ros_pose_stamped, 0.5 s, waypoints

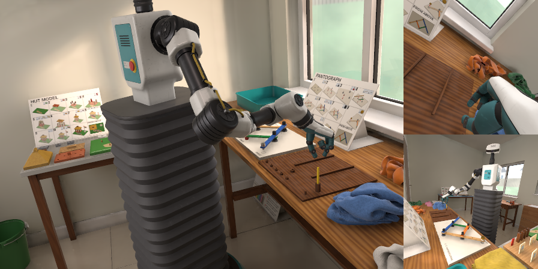R 348 -443 125, 0 0 -100, 88 -48 0, 8, tips 15 30 124, 15 63 125, 6 44 75, -10 40 66, -21 39 60. Base. Camera -557 -1143 634, 50 80 -34, 82 -56 -12
pose: {position: {x: 0.3478, y: -0.4428, z: 0.1251}, orientation: {x: -0.860, y: -0.509, z: -0.001, w: 0.000}}
gripper: {position: 0.0084}
thumb: {thumb_x: 0.0146, thumb_y: 0.0302, thumb_z: 0.1241}
index: {index_x: 0.0151, index_y: 0.0634, index_z: 0.1253}
middle: {middle_x: 0.0061, middle_y: 0.0437, middle_z: 0.0745}
ring: {ring_x: -0.0098, ring_y: 0.0401, ring_z: 0.0664}
little: {little_x: -0.0213, little_y: 0.0395, little_z: 0.0599}
base: {forward: 0.0000, left: 0.0000, turn_left: 0.000}

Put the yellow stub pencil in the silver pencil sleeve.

pose: {position: {x: 0.3477, y: -0.4428, z: 0.1252}, orientation: {x: -0.861, y: -0.509, z: 0.000, w: 0.000}}
thumb: {thumb_x: 0.0144, thumb_y: 0.0304, thumb_z: 0.1242}
index: {index_x: 0.0148, index_y: 0.0641, index_z: 0.1254}
middle: {middle_x: 0.0060, middle_y: 0.0434, middle_z: 0.0743}
ring: {ring_x: -0.0098, ring_y: 0.0401, ring_z: 0.0658}
little: {little_x: -0.0211, little_y: 0.0395, little_z: 0.0600}
base: {forward: -0.0001, left: 0.0000, turn_left: -0.111}
